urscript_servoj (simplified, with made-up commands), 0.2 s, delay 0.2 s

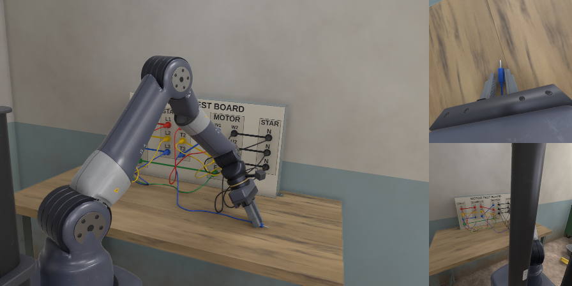R joints 22 45 83 -39 47 96, 502 -295 17, -1 -50 -87, -100 3 0, 21. Torso joints 392. Base. Camera -459 -458 503, 92 30 -25, 32 -94 5
servoj([0.3922, 0.7907, 1.4561, -0.6886, 0.8212, 1.6745])
rq_move(206)
set_torso([0.392])
set_base([0.000, 0.000, 0.0000])

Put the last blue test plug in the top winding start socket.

servoj([0.3928, 0.7876, 1.4568, -0.6872, 0.8227, 1.6717])
rq_move(254)
